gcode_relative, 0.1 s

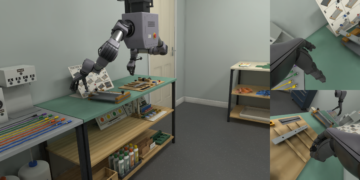R 317 -372 114, 1 1 -100, -17 99 1, 16, tips 16 31 124, 22 64 125, 5 61 125, -12 43 56, -28 40 50. L 321 390 134, 0 0 -100, -100 0 0, 96, tips 15 12 123, 26 -105 124, 5 -106 125, -16 -106 122, -40 -102 103. Base. Camera -834 1573 541, 49 -84 -26, -87 -49 -4

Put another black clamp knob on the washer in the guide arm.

T1 G91 G1 X0.0 Y0.0 Z0.0 A0.0 B0.0 C0.0 S1.4
M100 (base) 2.5 26.6 1.4
